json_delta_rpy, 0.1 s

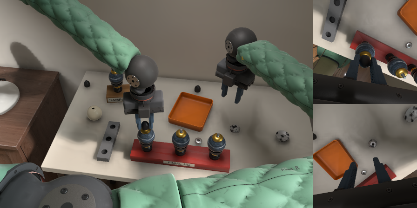R 731 -431 153, 0 0 -100, -41 -91 0, 39. L 541 -196 152, 0 0 -100, 34 -94 0, 24. Base. Camera -78 -430 913, 67 21 -71, 28 -96 -2

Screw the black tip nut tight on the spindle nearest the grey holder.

{"left": {"position": {"x": 0.0, "y": -0.3, "z": 0.0}, "rotation": {"roll": 0.1, "pitch": 0.0, "yaw": -11.8}, "grip": 0.13}}
